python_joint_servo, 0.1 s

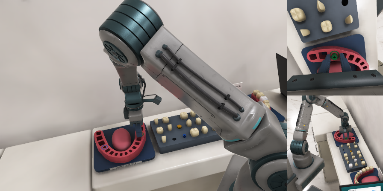R joints -21 44 -44 111 44 44 93, 523 -107 66, 0 0 -100, -60 80 0, 27. Torso joints 530. Base. Camera 78 379 627, 54 -66 -52, -81 -58 -11
arm.servo_j([-0.363, 0.765, -0.772, 1.941, 0.772, 0.759, 1.629])
arm.gripper.move(0.027)
torso.move(0.530)
base.move(0.000, 0.000, 0.000)

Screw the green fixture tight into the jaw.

arm.servo_j([-0.291, 0.724, -0.671, 1.939, 0.676, 0.715, 1.284])
